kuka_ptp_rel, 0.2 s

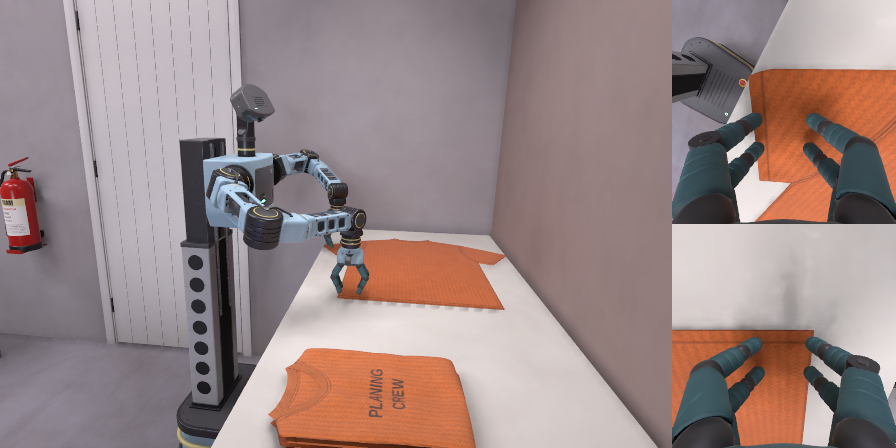R joints 69 51 -80 107 -104 88 53, 450 -198 30, 0 0 -100, -100 -4 0, 44, tips 19 -30 131, 19 30 131, -19 30 131, -19 -30 131. L joints 109 78 -127 135 -101 73 91, 334 270 30, 0 0 -100, 83 55 0, 45, tips 19 31 131, 19 -30 131, -19 -30 131, -19 30 131. Torso joints 645. Base. Camera 602 -1429 544, -15 96 -24, 99 16 1

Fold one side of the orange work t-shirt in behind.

R: PTP_REL {A1 -0.48, A2 -0.31, A3 -0.34, A4 -0.46, A5 -0.54, A6 -0.62, A7 -0.05}
L: PTP_REL {A1 -4.11, A2 0.08, A3 3.01, A4 -0.36, A5 -1.28, A6 -0.18, A7 0.13}
L: GRIP(44.5)
